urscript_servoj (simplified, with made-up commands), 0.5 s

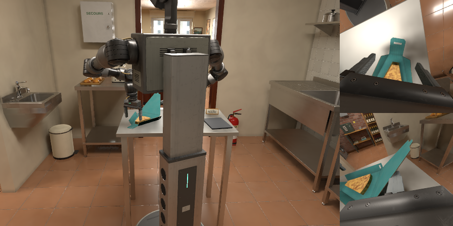R joints 58 45 -113 93 25 -3 -115, 576 -166 95, 62 70 -34, 75 -66 0, 0. L joints 73 16 -103 106 -75 -22 123, 414 92 66, 2 -4 -100, 83 56 0, 109. Torso joints 895. Base. Camera -1048 528 604, 85 -41 -32, -43 -90 2
right: servoj([1.0068, 0.7850, -1.9661, 1.6194, 0.4389, -0.0529, -2.0080])
right: rq_move(255)
left: servoj([1.2672, 0.2714, -1.7892, 1.8462, -1.3119, -0.3871, 2.1478])
left: rq_move(1)
set_torso([0.895])
set_base([0.000, 0.000, 0.0000])

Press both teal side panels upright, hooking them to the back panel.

right: servoj([1.0433, 0.7411, -1.9657, 1.5352, 0.3858, 0.0442, -1.9652])
right: rq_move(254)
left: servoj([1.2549, 0.2219, -1.8783, 1.7510, -1.2454, -0.3747, 2.1865])
set_torso([0.894])
set_base([0.000, 0.000, 0.0002])
